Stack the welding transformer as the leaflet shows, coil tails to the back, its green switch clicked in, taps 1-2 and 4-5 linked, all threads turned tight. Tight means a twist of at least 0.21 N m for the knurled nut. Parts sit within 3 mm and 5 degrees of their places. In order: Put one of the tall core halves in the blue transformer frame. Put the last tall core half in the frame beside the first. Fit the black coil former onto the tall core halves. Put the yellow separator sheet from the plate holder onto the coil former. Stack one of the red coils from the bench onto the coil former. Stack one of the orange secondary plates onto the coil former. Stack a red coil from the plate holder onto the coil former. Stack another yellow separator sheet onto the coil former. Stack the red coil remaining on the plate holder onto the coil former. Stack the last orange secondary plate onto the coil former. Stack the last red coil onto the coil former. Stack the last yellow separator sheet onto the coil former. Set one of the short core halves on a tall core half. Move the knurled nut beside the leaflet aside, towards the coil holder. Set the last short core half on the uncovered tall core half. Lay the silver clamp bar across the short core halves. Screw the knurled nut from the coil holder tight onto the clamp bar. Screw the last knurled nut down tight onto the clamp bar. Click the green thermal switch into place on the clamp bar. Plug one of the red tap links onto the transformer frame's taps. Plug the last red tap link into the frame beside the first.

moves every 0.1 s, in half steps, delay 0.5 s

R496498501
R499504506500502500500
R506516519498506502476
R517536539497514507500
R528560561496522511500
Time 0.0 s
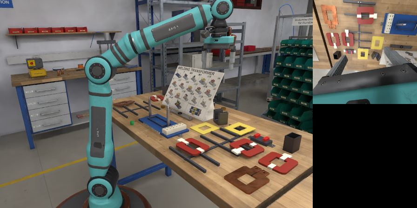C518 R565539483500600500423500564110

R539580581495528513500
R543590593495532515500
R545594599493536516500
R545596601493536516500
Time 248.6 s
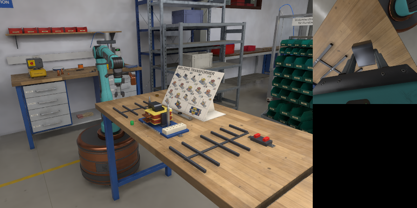C518 R425608636500600500492500600050

B497491500
B499496501
B499495506
B497490513
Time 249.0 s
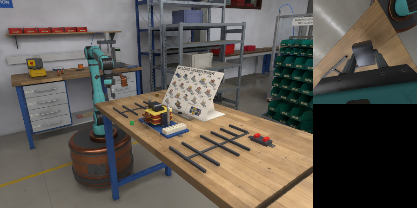C518 R412608627500600500492500600050

B496484521
B495478528
B494472534
B493467540
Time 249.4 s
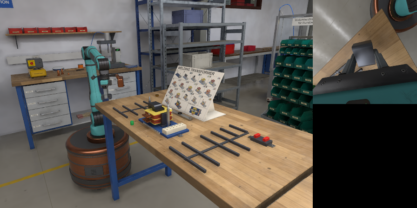C518 R409608626500600500491500600050

B492462547
B491457553
B490452559
B490448564
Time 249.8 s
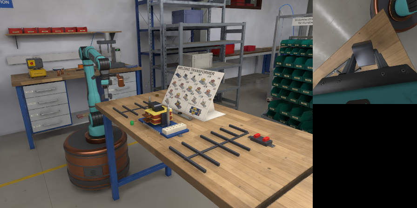C518 R410608625500600500485500599050

B489444569
B489440573
B488437576
B488435579
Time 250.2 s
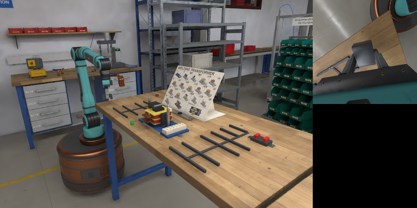C518 R411608624500600500471500596050

B488433583
B488431585
B488429586
B488428587
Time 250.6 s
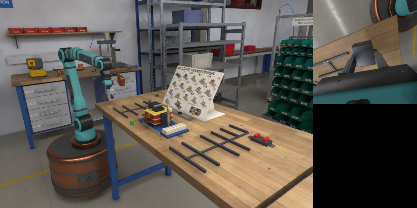C518 R412608623500600500452500588050

B488428588
B487429588
B487429587
B488430585
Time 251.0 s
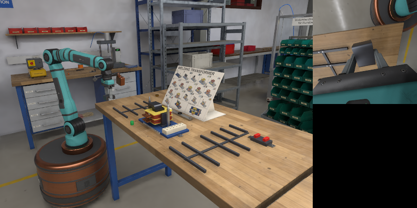C518 R414608622500600500432500574050

B488432583
B488434581
B489436578
B489439574
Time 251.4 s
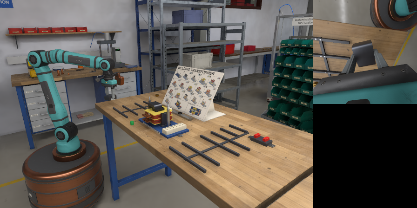C518 R417608621500600500416500554050

B489443570
B490447565
B491451560
B491456555
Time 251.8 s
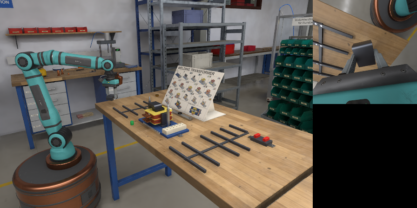C518 R420608621500600500405500532050

B491461549
B492465543
B494470536
B495476529
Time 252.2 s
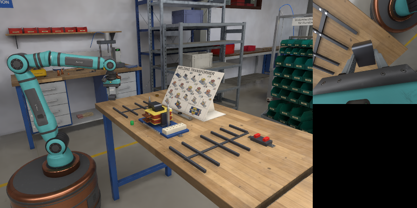C518 R422608622500600500401500513050

B496482523
B497488516
B498493508
B499494502
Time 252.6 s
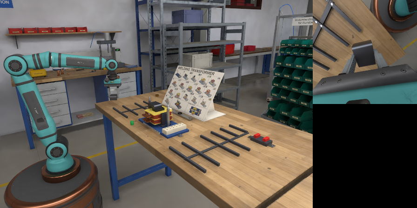C518 R423608622500600500400500499050

B500485500
B501470500
B501456500
B500447500
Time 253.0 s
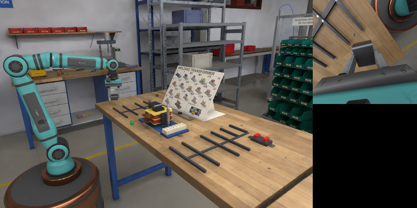C518 R424608623500600500400500493050

B500442500
B500443500
B500450500
B500462500
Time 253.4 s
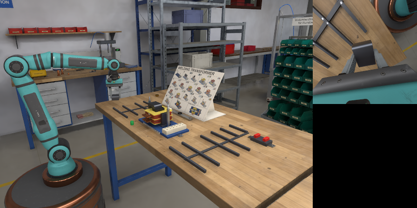C518 R430608618500600500400500492050

B500477500
hold
hold
hold
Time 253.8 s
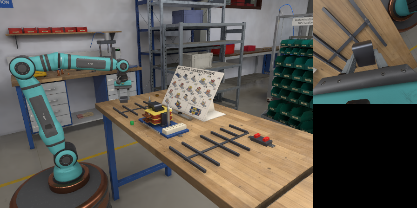C518 R448608601500600500400500492050

hold
hold
hold
R499476496500502500500
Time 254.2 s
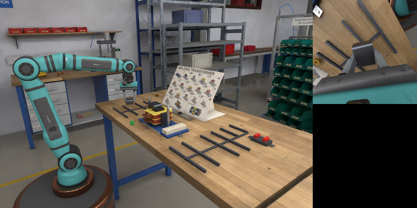C518 R454608596500600500400500493050

R504454491500508500500
R517424476500526500500
R533404456500548500500
R549406436500570500500
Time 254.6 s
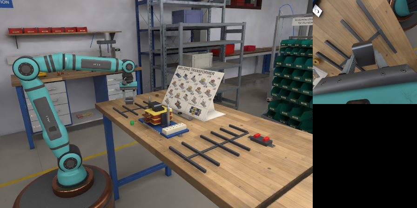C518 R453608596500600500400500492050

R557418424500582500500
R562436418498590498500
R563448416498592498500
R565460416498594498500
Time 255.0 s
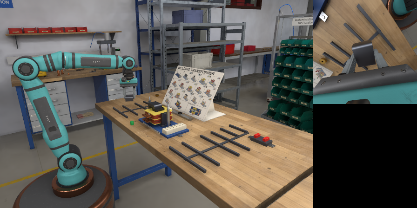C518 R456598593499600500400499505050

R565466414498592500500
R565472414498592500500
R565474414498592498500
R563478414498594498500
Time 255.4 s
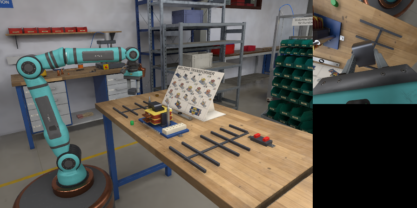C518 R466586580499600500415499553050

R563480414498594498500
R563486416500594500500
R563488416500592500500
R563494416498592498500
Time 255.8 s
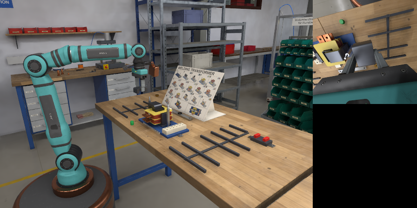C518 R478582566499600500455499589050

R563498416498592498500
R565510414498594500500
R565524414498594500500
R558552421498586500500
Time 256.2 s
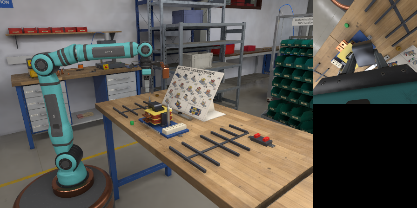C518 R489579552499600501509499600050

R549574434498574500500
R530574458500548498500
R514560478
R503532493500508498500
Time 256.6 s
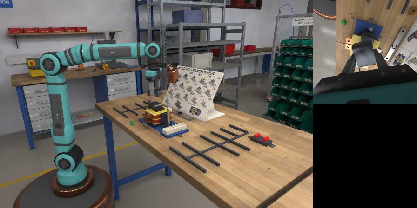C518 R500581537500600501560500580050

hold
hold
hold
hold
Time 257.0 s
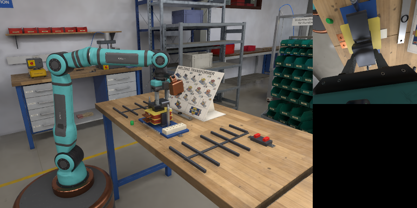C518 R507594529500600501583500556050

R493500504
R491506506
R491510506
R495512503
R496512501
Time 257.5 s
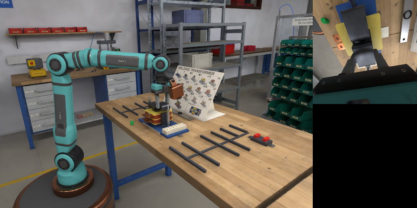C518 R507596528500600500583500555050

R496510501
hold
hold
R498496500
